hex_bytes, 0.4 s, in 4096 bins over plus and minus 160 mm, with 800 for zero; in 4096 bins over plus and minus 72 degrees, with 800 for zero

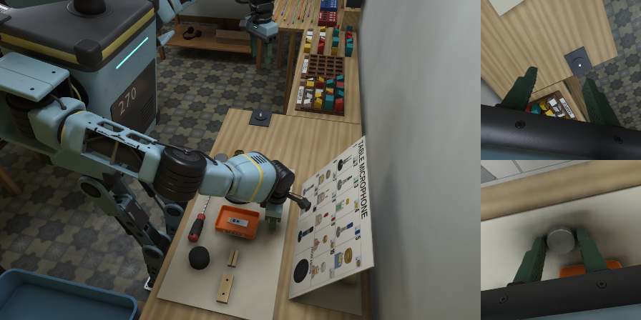R 93 865 581, 0 100 -3, -21 -3 -98, 42. L 61 520 1010, 1 100 0, -60 1 80, 60. Base. Camera 889, -1 71 70, 100 2 0

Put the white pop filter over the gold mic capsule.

800800800800800800B20800800800800800800736800800800
